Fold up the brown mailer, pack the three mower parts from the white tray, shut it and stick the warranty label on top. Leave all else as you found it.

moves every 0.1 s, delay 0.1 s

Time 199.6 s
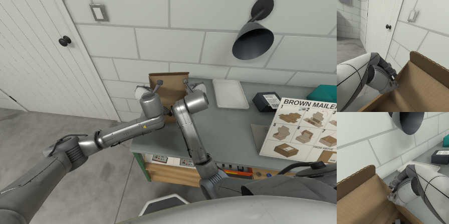C552 R528622386458562567585500553003t517542634i526564637m506558635r489546560e545644270 L477622383533562572591500458004t517459634i526435637m507441636r489454560e412613292 E487551

R493503492500498500500t499513495e510502497 L507505493501505499500t502483494
R493508485t499513495e519504492 L508510487t502483494
R493512482500498501500t499513495m500495498e525504489 L509514485500505499500t502483494
R495515483t499513495i497483494e527504488 L508516485t502483494
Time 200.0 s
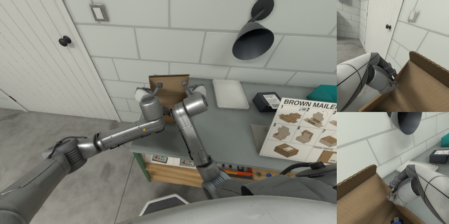C552 R527625381460561568586499551004t517541634i527566638m506558635r489546560e551646267 L478625379534560572590501457005t517459634i526434638m507441636r489454560e411615289 E487551

R496518486500497501500t499513495e529503489 L507518486500504499500t502483494
R496520487500496501500t499513495e531502489 L506519488501504499500t502483494
R497521488501496502500t499514495m500496498e532500488 L505521489502504498500t502483494m499509496e500516481
R499522490502496503500t499514495e533499487 L504521490503503498500t502483493m499508496e502521475
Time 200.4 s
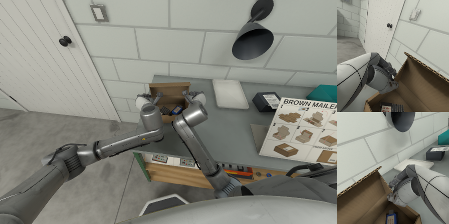C552 R527631376458559569586499552004t517541634i528566638m506557635r489546560e563647261 L478632373535558574590501456005t517459635i527434638m507442635r489454560e410621283 E487551

R504521492502494503500t499514495m500498499e533498485 L499519491503503498500t502483493e498517477
R508518495502492502500t499514495i495482493e530497486 L495517492502503498500e494513478
R505511497t499514495i495482493 L496511495e495509485
R501505499t499514495i495481493 Lt502485495i496516494
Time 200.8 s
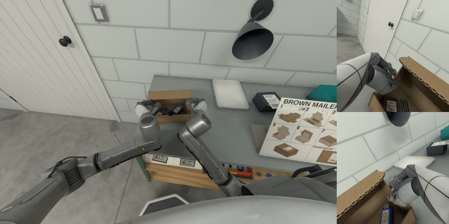C552 R530638373453555569582499557003t517541634i526562636m507558635r489546560e573646254 L476638370537554575590501456002t517458633i527436637m507442635r489454560e409627275 E487551

R499502500499498500500t499514495i496483494
Rt499514495i497484494
Rt499515495i497485494 Lt502484494i498514495
Rt499515495 Lt502488496i498510497m499506497
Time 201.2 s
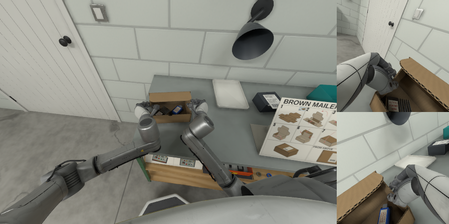C552 R530638373452555569582499557003t517541634i527562637m507558635r489546560e574646254 L476638370537554575589501455002t517459634i526437637m507442635r489454560e409627274 E487551

Rt499515495 L502500498t501496499i499504499m500502499
R497501500t499514495i497484494 Lt500501500i499500500m500499500
Rt499514495 L502500498i500500499
Rt499514495 L501500498t500501500i500500499m500499500
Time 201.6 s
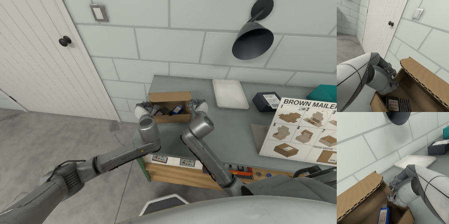C552 R530638373452555569582499557003t517541634i527562637m507558635r489546560e573646254 L476638370538554575589500455005t517460634i526435637m507442635r489454560e409627274 E487551

Rt499514495m500497499 L500500498t500501500i500500499m500498500
Rt499514495 L500500498t500503500i499499500m500497500
Rt500514495i495484494 L500500498t499507500i499495499m500491500r500501503
Rt500514495 L500499495t498510500i499492499m500489500r500501506
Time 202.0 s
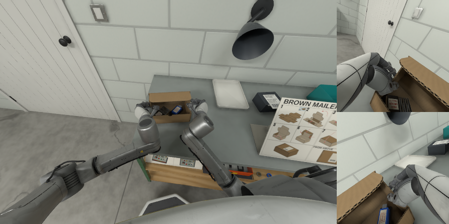C552 R530638373452555569582500557003t517541633i527562637m507558635r489546560e573646254 L476638369538555575589500454013t516463634i526431636m507437635r489454561e409627273 E487551

Rt500514495i495483493 L500497483t498512500i499489498m500488500r500501507
Rt500514495i496482492 L499495472t498512500i499488498m500488500r500501506e493505487
Rt500514496 L491489470497502502500t498511500i500489499m500489501r500501505e484499489
Rt500514495i497483493 L482482476494505504500t498511500i501492501m500489501r500501504e475492494
